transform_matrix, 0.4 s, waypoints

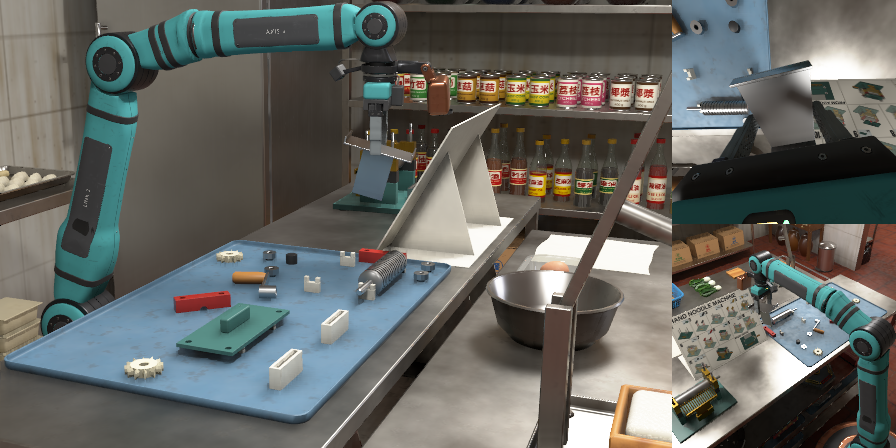R 737 110 223, -2 2 -100, -29 96 2, 75. Base. Camera 1422 -1436 495, -43 87 -25, 89 45 0
matrix: -0.956 -0.293 -0.018 0.737 -0.293 0.956 0.017 0.110 0.012 0.021 -1.000 0.223; gripper: 0.075
base: 0.000 0.000 0.000

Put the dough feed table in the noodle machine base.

matrix: -0.710 -0.704 -0.023 0.701 -0.703 0.705 0.099 0.272 -0.053 0.086 -0.995 0.226; gripper: 0.065
